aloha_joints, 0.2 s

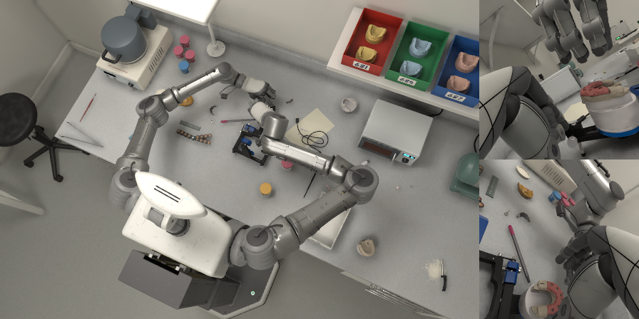R joints 66 50 -74 126 43 -54 34, 579 -15 132, 21 -1 -98, 45 89 9, 80, tips 11 3 134, 25 99 136, 7 99 135, -12 100 131. L joints 56 33 -50 70 132 -53 -72, 683 -10 63, -5 -61 -79, -6 79 -61, 0, tips 22 -48 87, 19 -52 135, 6 -47 80, -11 -43 71. Torso joints 751. Base. Camera 26 -356 1599, 23 23 -95, 40 -91 -12
[0.977, 0.578, -0.870, 1.224, 2.303, -0.926, -1.263, 0.00, 0.022, -0.048, 0.087, 0.019, -0.052, 0.135, 0.006, -0.047, 0.080, -0.011, -0.043, 0.071, 1.159, 0.874, -1.300, 2.201, 0.751, -0.941, 0.599, 0.77, 0.011, 0.003, 0.134, 0.025, 0.099, 0.136, 0.007, 0.099, 0.135, -0.012, 0.100, 0.131, 0.751, 0.000, 0.000, 0.000]

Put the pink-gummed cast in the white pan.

[0.976, 0.578, -0.870, 1.223, 2.303, -0.927, -1.263, 0.00, 0.023, -0.048, 0.086, 0.019, -0.052, 0.135, 0.006, -0.047, 0.080, -0.011, -0.043, 0.071, 1.136, 0.853, -1.306, 2.193, 0.688, -0.960, 0.621, 0.77, 0.010, 0.003, 0.134, 0.025, 0.099, 0.136, 0.007, 0.099, 0.135, -0.012, 0.100, 0.131, 0.751, 0.000, 0.000, 0.000]
